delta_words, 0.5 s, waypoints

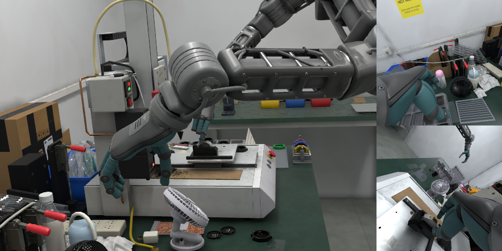R 17 409 1461, -26 96 -3, -16 -7 -98, 12, tips 15 28 124, 16 66 125, 6 43 74, -10 40 66. L -97 261 705, 0 94 33, 100 0 1, 60, tips 15 -9 125, 21 -84 125, 5 -84 125, -13 -85 122. Base. Camera 629, -2 24 97, 100 7 0

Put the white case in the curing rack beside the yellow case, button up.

R down 5 tipaway 0 close 1t500502500i500498500m500500500r500500500 L right 0 open 1t500500500i500500500m500500500r500500500 B500500500
